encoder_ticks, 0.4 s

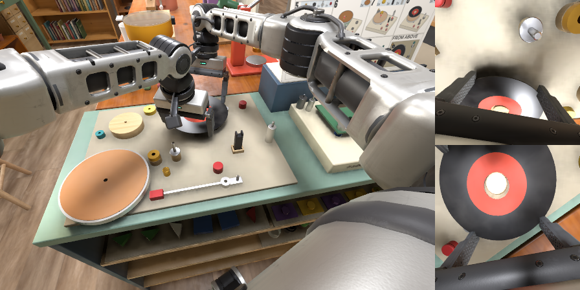R joints 86 30 -90 41 -81 92 -123, 576 -288 37, -13 15 -98, 73 69 1, 106. L joints 94 -21 -108 49 101 -68 23, 475 -184 36, 14 -14 -98, 72 69 0, 106. Torso joints 325. Base. Head -32 48. Camera 107 -42 397, 57 -35 -74, -53 -85 0
3030,2390,1018,2514,1131,3094,652,106,3122,1814,824,2610,3200,1275,2307,106,325,0,0,2048,1684,2593

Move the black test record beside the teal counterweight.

3040,2388,1021,2515,1137,3109,654,106,3136,1823,833,2624,3199,1272,2315,106,325,0,0,2048,1686,2593
